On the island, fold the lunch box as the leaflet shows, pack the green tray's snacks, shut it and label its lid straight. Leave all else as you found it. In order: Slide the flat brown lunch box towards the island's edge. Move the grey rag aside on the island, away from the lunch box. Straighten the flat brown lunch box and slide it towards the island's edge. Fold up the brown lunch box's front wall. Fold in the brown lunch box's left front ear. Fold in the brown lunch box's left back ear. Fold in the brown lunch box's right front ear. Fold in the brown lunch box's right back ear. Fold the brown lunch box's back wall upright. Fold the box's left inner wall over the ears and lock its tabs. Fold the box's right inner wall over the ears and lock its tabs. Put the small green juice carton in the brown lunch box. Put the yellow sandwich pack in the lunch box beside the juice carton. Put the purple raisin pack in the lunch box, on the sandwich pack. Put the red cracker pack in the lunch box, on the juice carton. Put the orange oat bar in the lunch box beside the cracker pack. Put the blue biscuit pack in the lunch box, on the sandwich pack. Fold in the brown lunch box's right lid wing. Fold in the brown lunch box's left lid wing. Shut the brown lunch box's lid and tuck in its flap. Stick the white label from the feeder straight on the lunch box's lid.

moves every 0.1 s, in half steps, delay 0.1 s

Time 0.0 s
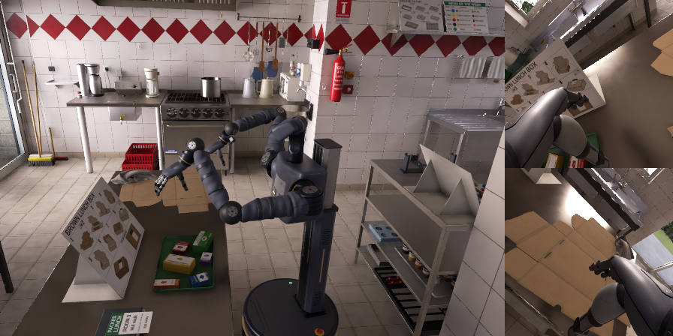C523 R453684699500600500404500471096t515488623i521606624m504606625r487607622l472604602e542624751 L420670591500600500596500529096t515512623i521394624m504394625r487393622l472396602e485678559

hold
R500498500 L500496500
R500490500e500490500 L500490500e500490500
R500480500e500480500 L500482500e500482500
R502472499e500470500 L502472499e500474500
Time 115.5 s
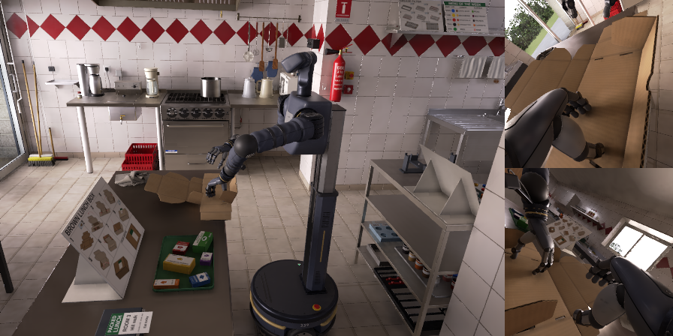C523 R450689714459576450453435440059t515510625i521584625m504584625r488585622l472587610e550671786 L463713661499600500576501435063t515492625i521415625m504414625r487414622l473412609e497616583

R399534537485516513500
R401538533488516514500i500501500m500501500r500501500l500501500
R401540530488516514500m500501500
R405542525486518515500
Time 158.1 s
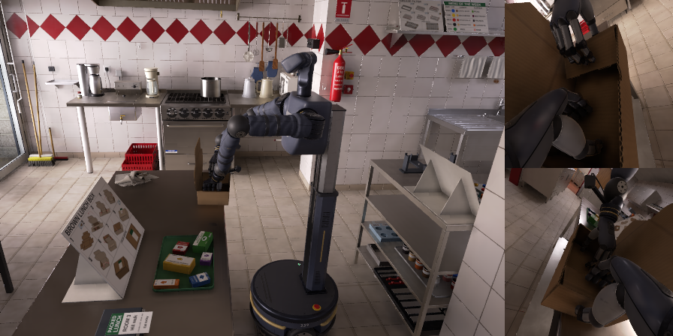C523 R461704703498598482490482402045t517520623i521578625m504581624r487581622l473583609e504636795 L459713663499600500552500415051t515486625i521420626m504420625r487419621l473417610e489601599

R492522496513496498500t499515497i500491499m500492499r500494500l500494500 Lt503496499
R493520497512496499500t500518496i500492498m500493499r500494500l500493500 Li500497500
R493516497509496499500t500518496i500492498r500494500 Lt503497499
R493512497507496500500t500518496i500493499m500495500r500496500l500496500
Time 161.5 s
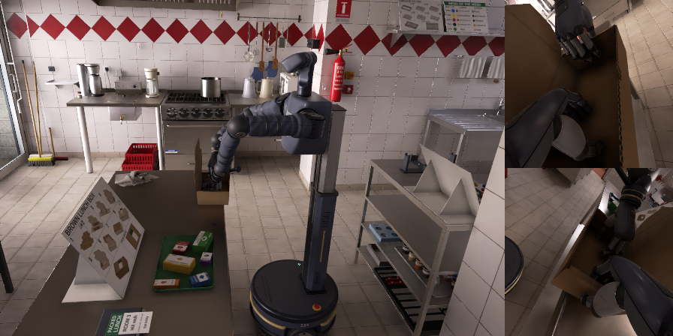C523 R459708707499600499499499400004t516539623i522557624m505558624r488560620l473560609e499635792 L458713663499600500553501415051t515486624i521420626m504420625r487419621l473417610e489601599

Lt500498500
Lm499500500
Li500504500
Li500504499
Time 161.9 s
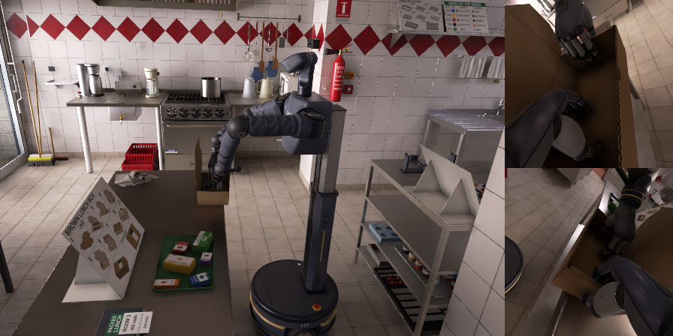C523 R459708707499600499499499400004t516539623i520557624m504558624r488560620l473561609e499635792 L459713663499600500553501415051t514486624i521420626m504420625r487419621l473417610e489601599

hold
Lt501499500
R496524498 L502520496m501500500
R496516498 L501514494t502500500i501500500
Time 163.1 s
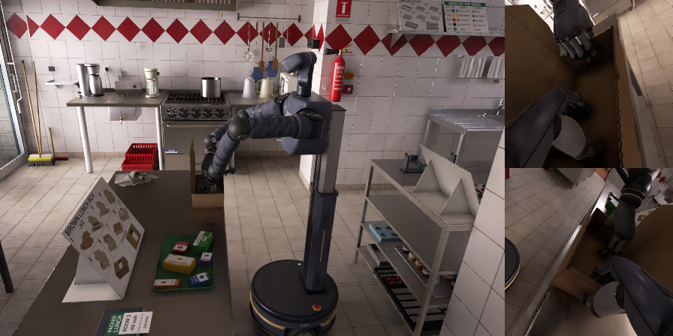C523 R449708699500600500503500400004t516539623i520557624m504559624r488561621l472561609e491637781 L451713655500600500555500416050t516486625i521422625m504420625r487419621l473417610e491603593

R461510469 L467510467500496500500
R459512470500498500500 L467510467i499500500m500499500
R464512474 L472510471500498500500t498500500
R480510485502500499500 L482510481t497500499i500501500
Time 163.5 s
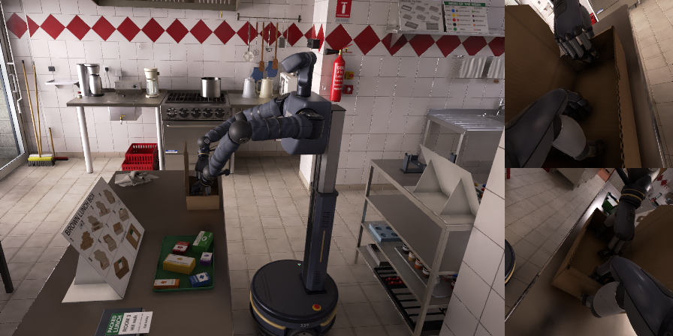C523 R441708692500600499505499400004t516539623i520557624m504559624r488561621l472561609e486639772 L444713649500600500557500418052t517487625i521419625m504421625r487419621l473417610e492605591

Li500501500
R497512500 Lm500498500
Lt498499500
Rt504525488i500488495m500493497 Lm499498500
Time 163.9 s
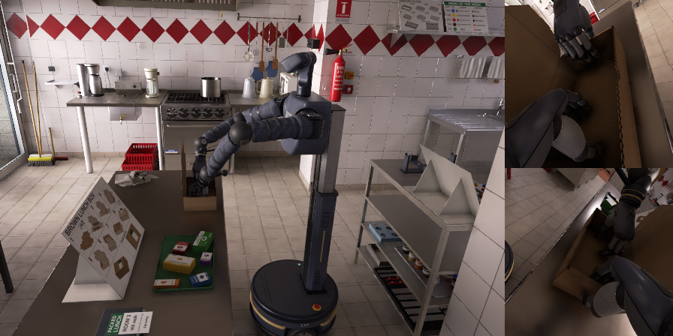C523 R440708691500600500506500400004t515539623i520557624m504559624r488561621l472561609e486639771 L443713647500600501558501418052t515487624i521420625m504420625r487419621l473417610e492606590

Rt503522490i500489495m500494497
Rt502515494i500493497m500496498r500499500l500499500 Li500501500
Rt500504499i500498500m500499500l500499500
Rt500499500i500501500m500501500r500501500l500501500
Rt500498500i500502500m500502500r500503500l500503500
Lm501500501
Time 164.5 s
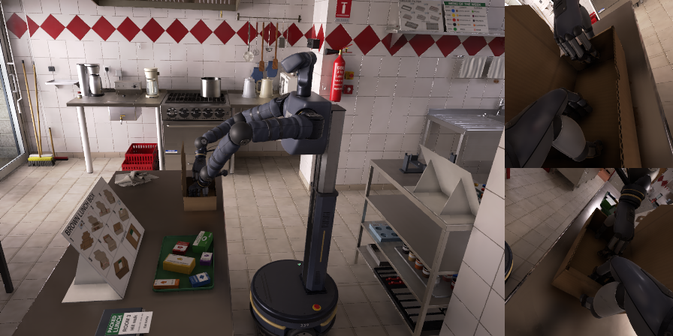C523 R440708691500600500505500400008t515536623i520559624m504560625r488562621l473563609e486639771 L443713647500600500558501418053t515487624i521420625m503419625r487419621l473417610e492605590

Rr500501500
R498502501t500498500i499503500m500503500l500503500 Lt499498501
R497492500500498500500
R494478499500496500500t500494500i500505500m500505500r500503500l500505500 Lm500500501
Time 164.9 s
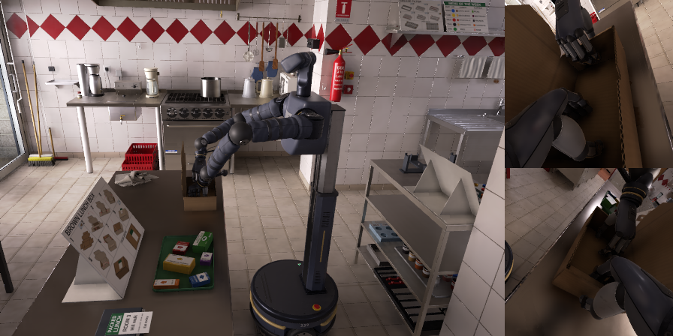C523 R439708691500600500506500400013t515534623i520562624m504563625r488563621l473566609e486639771 L442713647500600500558500418052t515487625i521420625m504419626r487419621l473417610e492605590

R492468499500496500500t500494501i501504501 Lt498498500m500501500
R492458499500496500500t500494501i501504501m500503501r500504501e492476506 Li500499500
R494450499t500496501e491470509 Lm499501500
R497446502 Lt498498499
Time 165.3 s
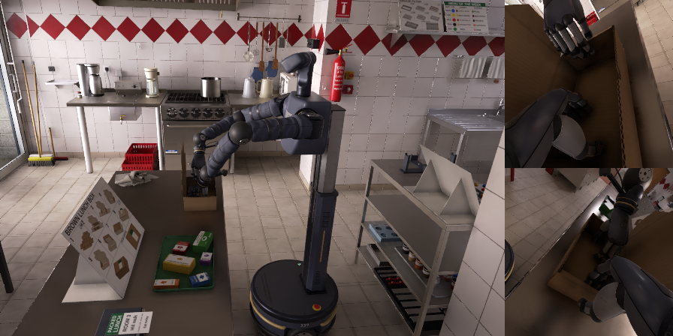C523 R438699691500600500508500400024t515528624i520567625m504567625r488567622l473570609e484634772 L442713647500600500558500418052t515487625i521420625m504419625r487419621l473417610e492605590

R500454510494498499500t500498500
R501468519489500498500
R503492525486500498500
R502512523487500499500 Lt499498500
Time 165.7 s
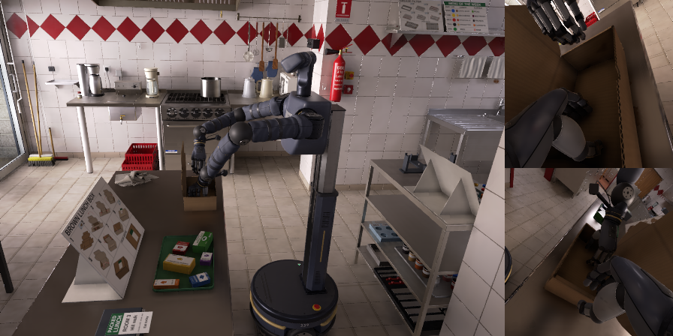C523 R439691694500600495509495401026t515526624i521567625m504568625r488568622l473570609e485632776 L442713647499600500558501418052t515487624i521420625m504419625r487419621l473417610e492605590

R499522513492500499500
R498524504 Lm500501500
R499524498
R499524498 Lt500498500
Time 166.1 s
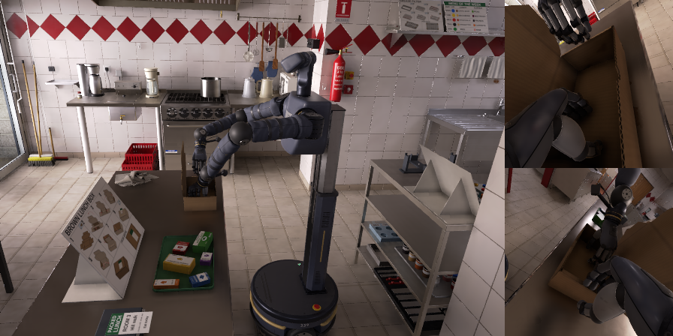C523 R439695696501599489509489401026t515526624i521566625m504567625r488568622l473570609e488636778 L442713647499600500558501418052t514487624i521419625m504419625r487419621l473417610e492605590

Ri500502501
Li500501500
Ri501504501m500502500 Lm500502500
hold
Ri501505501m500503500
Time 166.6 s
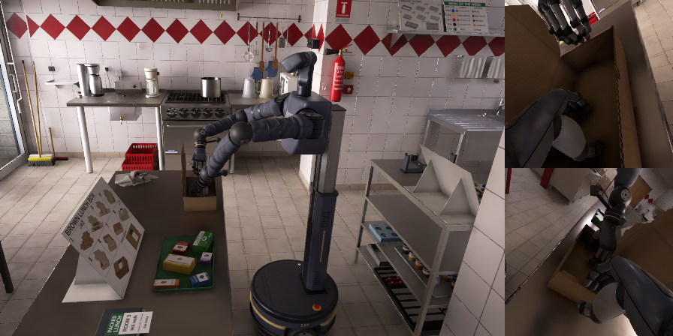C523 R439695696501599488509488401025t515526624i521566624m504567625r488568622l473570609e488636778 L443713647499600500558501418052t514486624i521419625m504420625r487419621l473417610e492605590

Rm500502501
Ri500505502 L500502497i500501500
L500482497499502498500
L496458498499506498500t501498500r500503500l500503500
Ri500506502m499502501 L491440494494514499500t501490500i500505500m500502500
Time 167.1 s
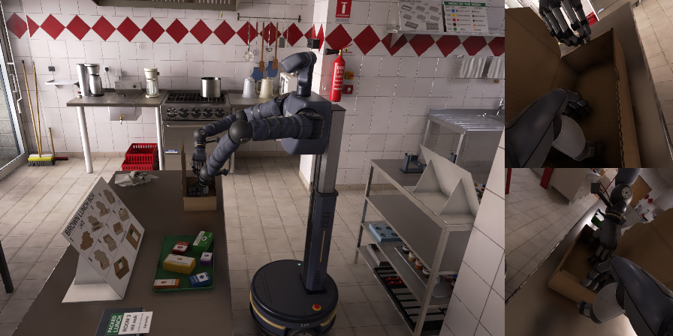C523 R439695696501599488509488401026t515526624i521566625m504568625r488568622l473570609e489636778 L443708647500600500556500417049t515485624i521420625m504421625r487420621l473418610e492601590

L492440489492522499500t501500500i500501500m500501500r500501500l500502500
Rm499502501 L493444483493524497500t500497500i500502500m500502500r500503500l500503500
R500524500i500507502 L498452477496524498500t500489498i500507499m500505499r500506500l500505500
Rm500501501 L501458470499524498500t500497500i500505500m500505500r500504500l500503500
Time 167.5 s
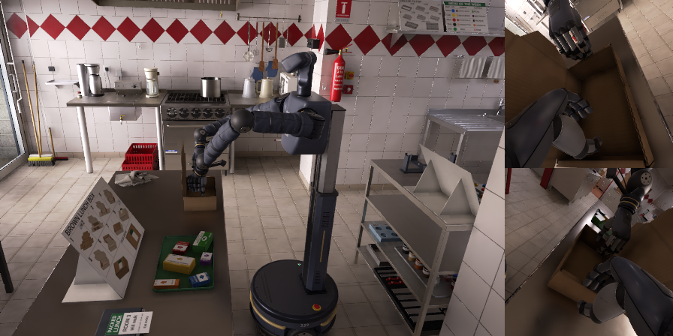C523 R439695696501599487509487401026t515526624i521566625m503568625r488568622l473570609e488636778 L442696644500600495541495409038t515478624i521425625m504424625r487424621l473423610e494591589

L506466467503524498500t500498500i500504500m500504500r500505500l500503500e524506451
Ri499507502 L510476461506524498500i500503501m500504501r500504500l500503500e531522439
L511490456507524500500t500493499i500504500m500501500r500505500l500506500e532532441
Ri499508502 L509508460506522498500t500502500i500501500m500501500r500501500l500501500e525540456
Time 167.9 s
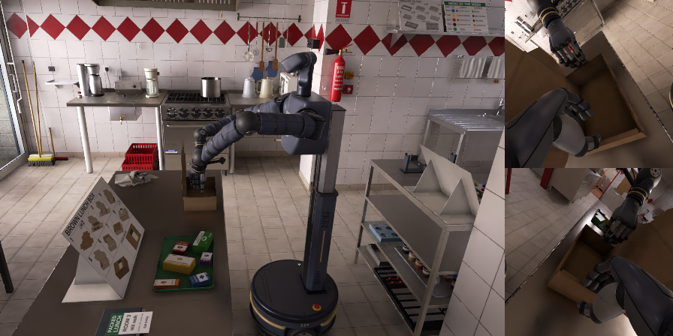C523 R439695696501599488509487401026t515526624i521566625m504568625r488568622l473570609e489636778 L445690636499600498524498403030t515475624i521430626m504429625r487430621l473427610e500594578

L507528468503518498500t500500501i500502499m500501499r500502500l500503500e515552470
Ri500509502m501501501e499504496 L503546483t501493499i500506499m500504499e509556484
Ri500509502e499504496 L497554495t500497500i500503500m500504500r500502500l500503500e502552496
Ri500510502 L496556501t500494499i500502500m500502500
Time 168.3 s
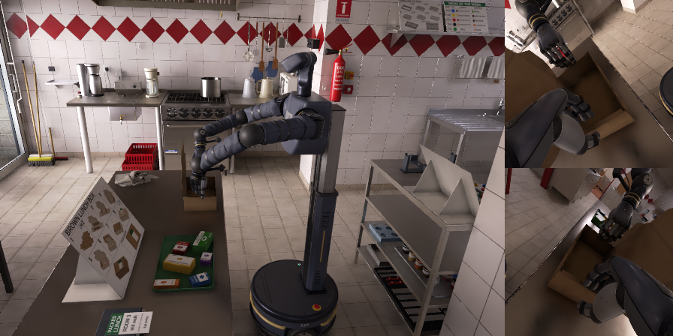C523 R439695696501599488509487401026t515526624i521566625m504568626r488568622l473570609e488636778 L447698632500600500516500401022t516470624i521435625m504432625r487432621l473430610e502605574

L496552501t499503501i500498501m500499501
L497546500t500499500i500501500m500500501r500502500l500502500
L496536498t501490497i500506498m500503499
R500524500i500511501 L496520498t500501500i500501500m500501500
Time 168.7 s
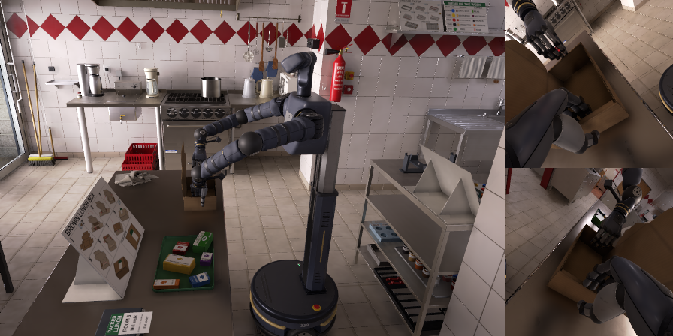C523 R439695696501599487509487401026t515526624i521566626m504568626r488568622l473570609e488636778 L447707632500600500516500401018t516468623i521436625m504433625r487434621l473432610e501612575

Lt500496499i500502499m500502499
Lt501491498i500504499m500502499r500504500l499504500
Lt501484495i500508498m500504499r500503500l499503500
Rm499500501 L496502501t502477490i499511496m500506498r500503500l500503500
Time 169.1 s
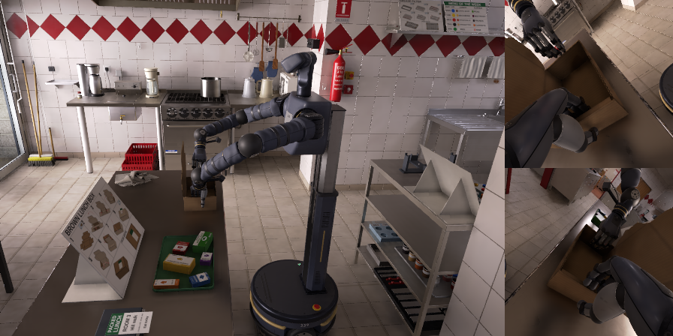C523 R439695696501599488509488401028t515526624i521570626m505568625r488568622l473570609e488636778 L447708631500600500516500401009t516463622i521441623m504436624r487437621l472435610e501613575

Ri500507501 Lt502481492i499508498
Ri500494499 L496502505t501488496i500506499m500502500r500503500l500503500
Ri500492499m499505503 Lt502483494i500510497m500503500
Ri500493499m500506504 Lt503480491i500512495m500504499
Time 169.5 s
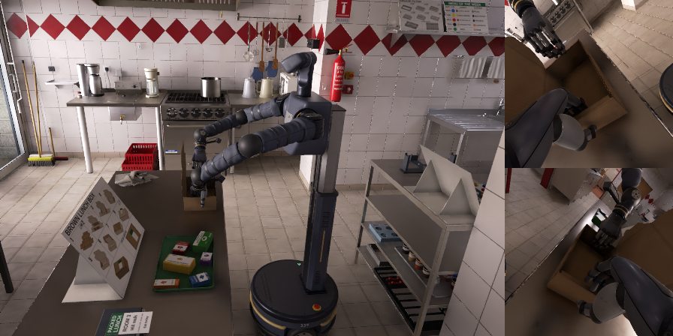C523 R439696695500599488509488401028t515526624i521573626m504564623r488568622l473570609e488636778 L447708631500600500517500401005t515461622i521442624m504439623r487439621l472437610e501613575

L496504505t503477489i499512495
Rm500506504 Lr501504499
Ri500498500m499507505 L498506504t503474488i499514495m501505498l500503500
hold
Rm499508505
